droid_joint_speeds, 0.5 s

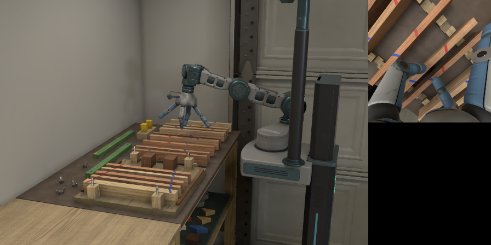R joints 110 -130 65 15 71 94 35, 505 -28 125, 10 11 -99, 9 -99 -10, 26, tips 0 -23 158, 124 0 138, 0 22 158, -124 0 138. Torso joints 582. Base. Camera -253 1741 679, 38 -88 -27, -92 -39 -1

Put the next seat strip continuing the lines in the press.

[0.10, 0.42, 0.14, -0.23, -0.02, 0.16, -0.48, 0.84, 0.000, 0.000, 0.000, 0.000, 0.000, 0.000, 0.000, 0.000, 0.000, 0.000, 0.000, 0.000, 0.004, 0.000, 0.000, 0.000]
